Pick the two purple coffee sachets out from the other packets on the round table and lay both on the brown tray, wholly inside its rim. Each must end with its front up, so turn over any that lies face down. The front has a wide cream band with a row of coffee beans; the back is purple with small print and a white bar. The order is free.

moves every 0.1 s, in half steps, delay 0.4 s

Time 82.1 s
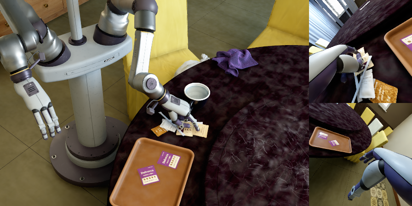C544 R419723460500600499564500423105t516488636i528615637m505616638r482616634 L533780508509600503401509508000t536414604i529376633m505472584r489476577

hold
hold
L499500502
L500482500
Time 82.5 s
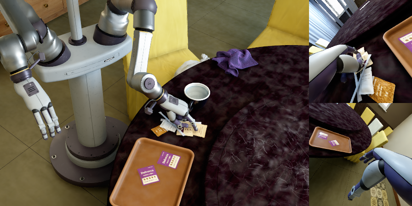C544 R419723460500600499564500423105t516488636i528615637m506616638r482616634 L532780509509600503401509509000t536414604i529376633m505472584r489476577

L500460500
L499450502i500499500
L498450506i500498499
L495448513i500498499
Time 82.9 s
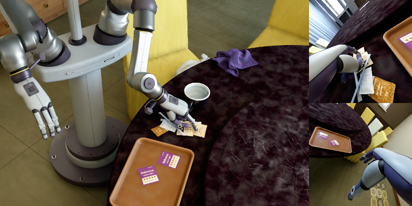C544 R419723460500600499564500423105t516488636i528615637m506616638r482616634 L532779509509600503401509509000t536414604i529377633m506472584r489476577

L492446523
L489438538i500499500
L485432550
L483428556
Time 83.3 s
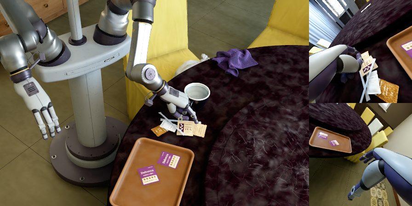C544 R419723460500600500564500423105t516488636i528615637m505616638r482616634 L531769510509600503401508509000t536414604i529377633m505472584r489476577

L481428555
L483430556
L482434551
L491460533
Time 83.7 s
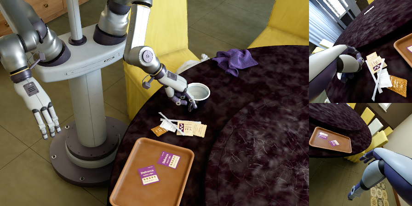C544 R419723460500600500564500423105t516488636i528615637m505616638r482616634 L528755518509600503401508509000t536414604i529376633m506472584r489476577

L496486511
hold
hold
L501502498
